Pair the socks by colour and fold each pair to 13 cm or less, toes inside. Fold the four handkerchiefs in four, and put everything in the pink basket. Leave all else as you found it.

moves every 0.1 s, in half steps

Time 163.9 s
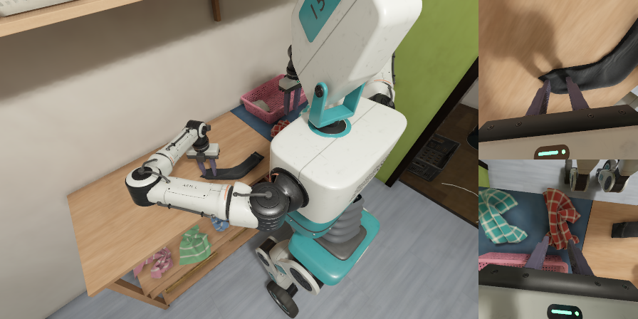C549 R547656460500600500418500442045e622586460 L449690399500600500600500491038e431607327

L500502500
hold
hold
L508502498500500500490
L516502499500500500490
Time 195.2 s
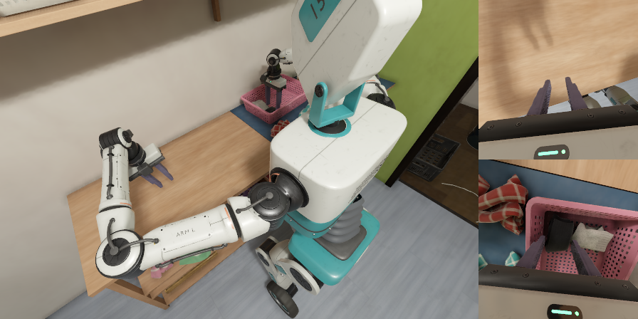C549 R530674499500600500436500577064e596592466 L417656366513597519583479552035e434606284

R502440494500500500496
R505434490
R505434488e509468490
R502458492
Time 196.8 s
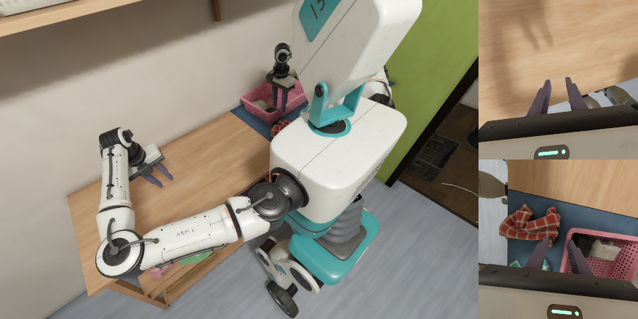C549 R535660470500600501435499576041e608582462 L417656366513597519583479552035e434606284

R510506430
R510514432498500500496
R512528433498498500500
R512540433498498500496
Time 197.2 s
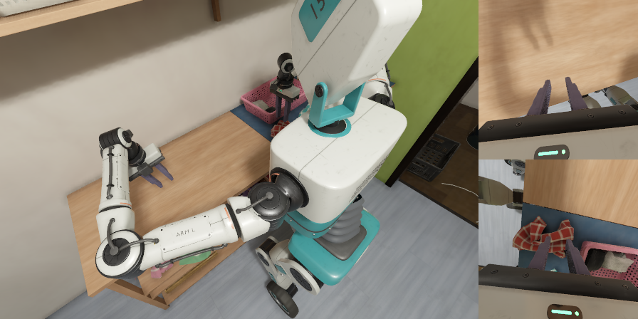C549 R537665455500600500434500575033e611581461 L417656366513597519583479552035e434606284

R514552433e488502501
R512560433500498500495e482504505
R514564431e479522511
R513564437e477538515
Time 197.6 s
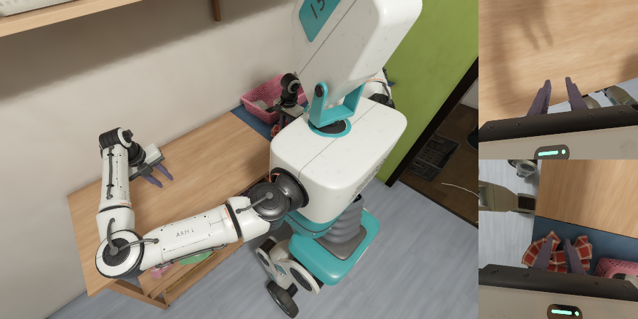C549 R540678440500600501434500575028e607584463 L417657366513597519583479552035e434606284

R508540460e485528511
hold
hold
hold
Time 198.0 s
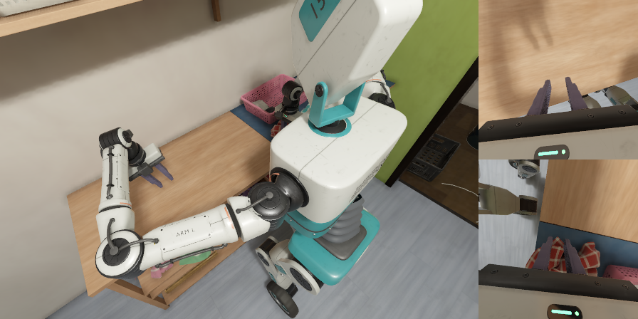C549 R541681436500600500433500575028e605587464 L417656366513597519583479552035e434606284

hold
hold
R504516504
R506532506
R506534506
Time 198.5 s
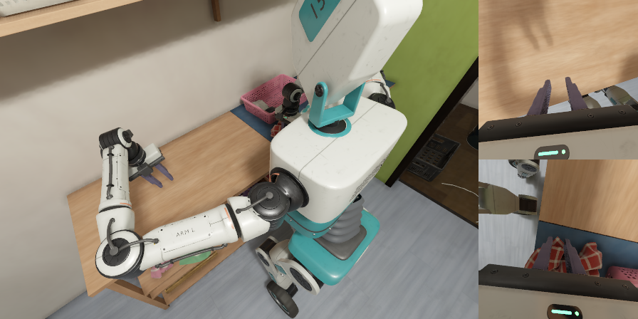C549 R541684437500600500434500575028e605589465 L417656366513597519583479552035e434606284

R504526504e500522504
R502522502e504526506
R500518502e504524506
R500514500
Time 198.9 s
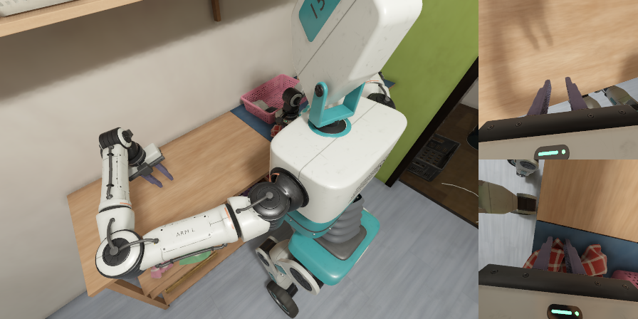C549 R542690438500600500433500575028e605594466 L417656366513597519583479552035e434606284

R500510500
hold
R500506500
hold
hold
R500506500500500500493
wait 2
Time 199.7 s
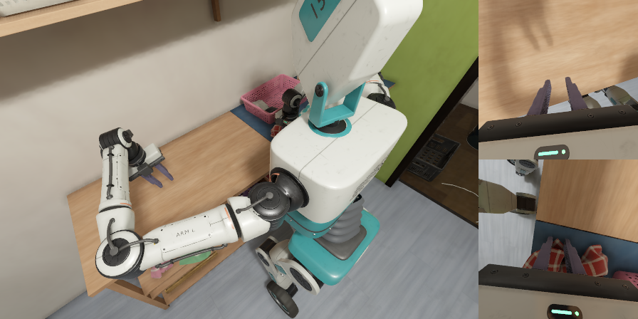C549 R542691438500600501433500575028e605595466 L417656366513597519583479552035e434606284

R500506500498500500504
hold
hold
R500506498500500500495
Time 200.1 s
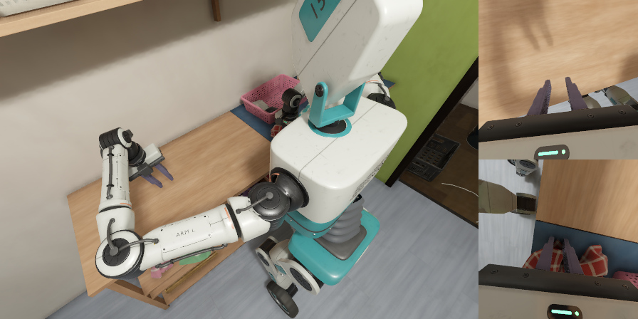C549 R542691438500600500433500575022e605595466 L417656366513597519583479552035e434606284

hold
hold
hold
hold
